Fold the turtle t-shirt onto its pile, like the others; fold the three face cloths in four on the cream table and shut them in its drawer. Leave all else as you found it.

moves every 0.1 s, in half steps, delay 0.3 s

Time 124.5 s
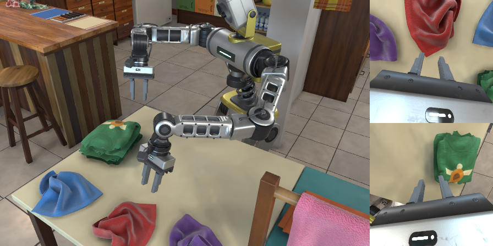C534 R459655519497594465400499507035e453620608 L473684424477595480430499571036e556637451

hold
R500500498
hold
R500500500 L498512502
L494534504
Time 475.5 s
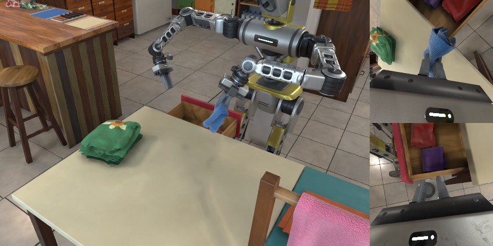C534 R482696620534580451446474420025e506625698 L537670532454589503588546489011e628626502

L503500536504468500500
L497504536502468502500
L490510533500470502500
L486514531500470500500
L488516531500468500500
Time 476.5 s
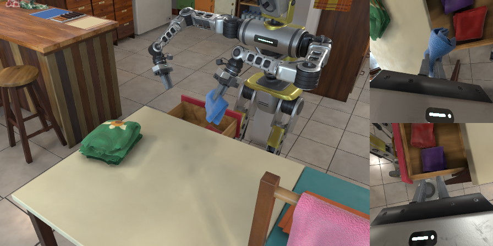C534 R482696620534580451446474420025e506626698 L534673551457588478579548539010e606625511

L490514531500470502500
L490514531498470502500
L488514533498468502500
L488514533500468502500
L490516531500472502500
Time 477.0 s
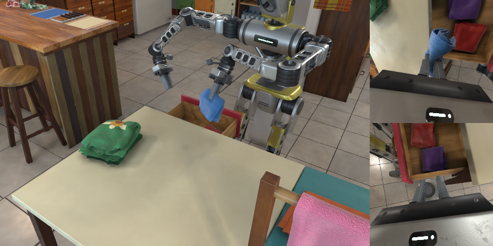C534 R482696620534580451446474420025e506626698 L531677560464587466564549559010e593628522

L495528518500482502500
L498540504500494502500
L498546498500500502500
L498546496498500502500
L498546498498498504500
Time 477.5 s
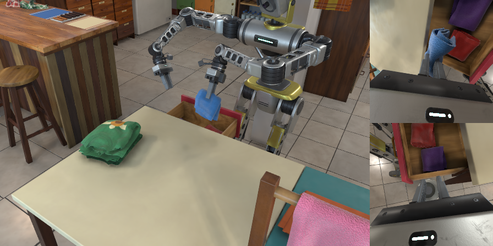C534 R482696620534580451446474420025e506626698 L529684567472586458549550571010e586632531

L498544498
L498544498498500502500
L498542498
L500526500
hold
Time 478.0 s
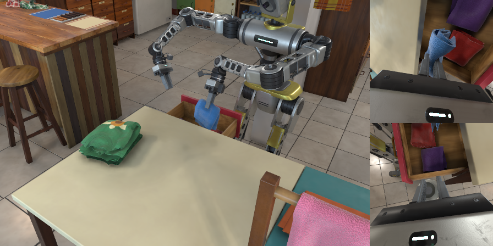C534 R482696620534580451446474420025e506626698 L528696566471585457548552570010e586638532

hold
hold
hold
hold
hold
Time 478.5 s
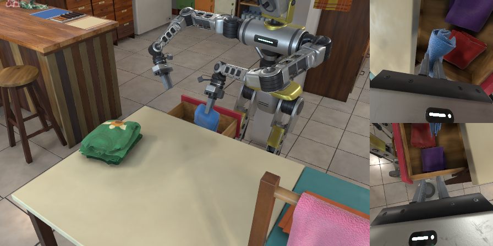C534 R482696620534580451446474420025e506626698 L528701566470585456548553570010e586640532

hold
hold
hold
hold
hold
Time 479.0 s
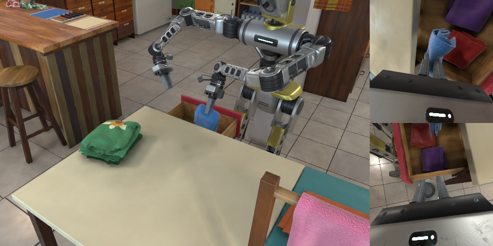C534 R482696620534580451446474420025e506626698 L528701566470585456548553570010e586640532

L498502498
L493510489498498502500
L487520481498498504500
L486522477498500504500
L486522475498500504500
L486522477
L486524477498500502500
L487520479496500504500
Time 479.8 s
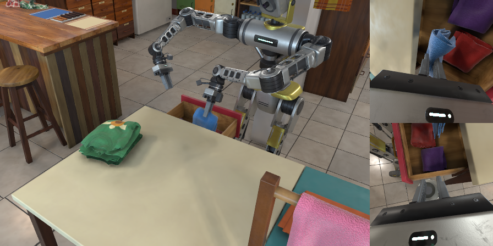C534 R482696620534580451446474420025e506626698 L526705561469584455548555569010e587641532

L487516481
L487516481498498504500
L489518481496498502500
L489516481496500502500
L489514485498500504500
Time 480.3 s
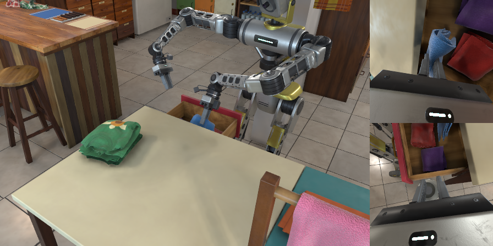C534 R482696620534580451446474420025e506626698 L522711556467582453547557568010e587644532

L498514496
L505512510498500502500
L509508517
L511508519
L513508519500500500500
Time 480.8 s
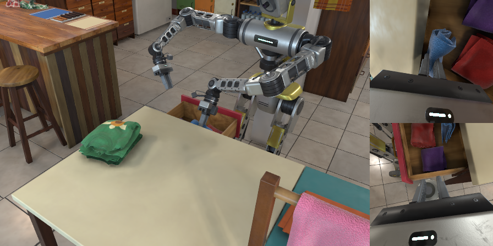C534 R482696620534580451446474420025e506626698 L520715553466581452546559567010e587646533

L513504519502500498500
L513502517502500498500
L513502519502500498500
L513504519
L511502519502500500500
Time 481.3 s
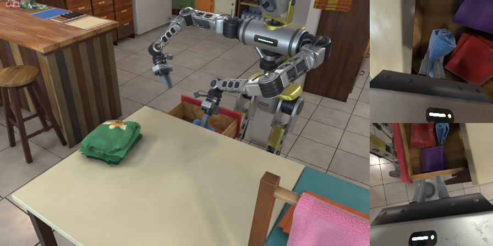C534 R482696620534580451446474420025e506626698 L523717558467582453547558567010e587647534

L511502519502502498500
L513504521504502498500
L513506521506500496500
L513508519508500495500
L513510521511502493500
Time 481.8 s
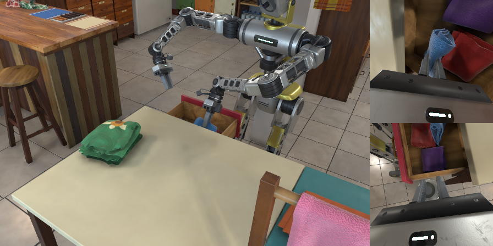C534 R482696620534580451446474420025e506626698 L527718563468583455549555568010e587648535

L515512521511502493500
L515510519511500493500
L515510519513500491500
L511514517515502489500
L509516515515502489500
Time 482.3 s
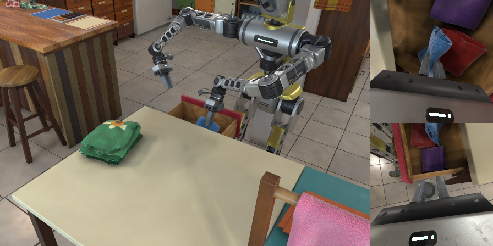C534 R482696620534580451446474420025e506626698 L530721569472588462552547571010e588650535

L509516515517502487500
L509516515517502487500
L509516515517502487500
L509516515517502487500
L505516510517502487500
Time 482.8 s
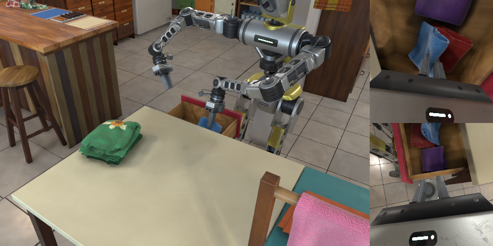C534 R482696620534580451446474420025e506626698 L533724573481595475558531576010e589653534

L504518506517502487500
L504518504519502487500
L504518504519502487500
L504520504517500487500
L504518506517500487500
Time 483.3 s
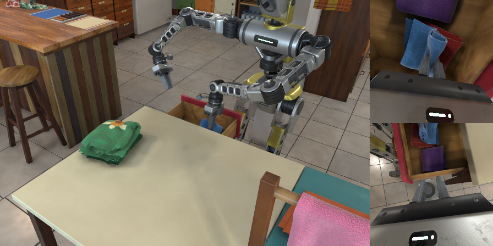C534 R482696620534580451446474420025e506626698 L535729576493599490561512578010e591656535

hold
hold
L500500500
hold
L500502500502502498510
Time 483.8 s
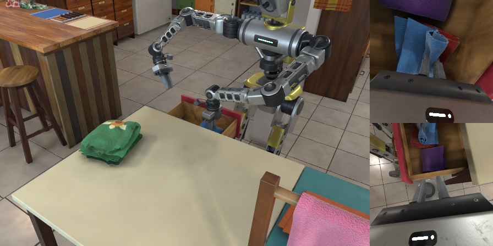C534 R482696620534580451446474420025e506626698 L536733577502600503562497578010e592658536

L504500504504502496500
L505500508506500494510
L507500509506500494500
L507498509504500494511
L507498509504500494500
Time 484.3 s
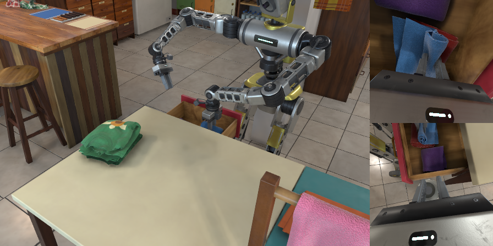C534 R482696620534580451446474420025e506626698 L536733578504600505563494578030e592659536

L507500511506500496510
L507500509506500496500
L507498509506500494510
L507498509506500494500
L507498511506502496500
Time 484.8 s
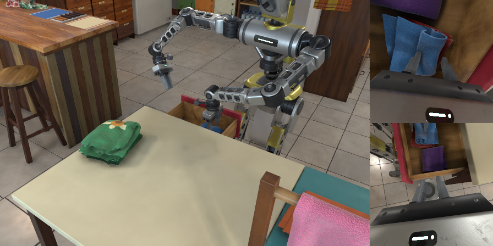C534 R482696620534580451446474420025e506626698 L538733580508599510562487577051e592659536

hold
hold
L500500500
hold
hold
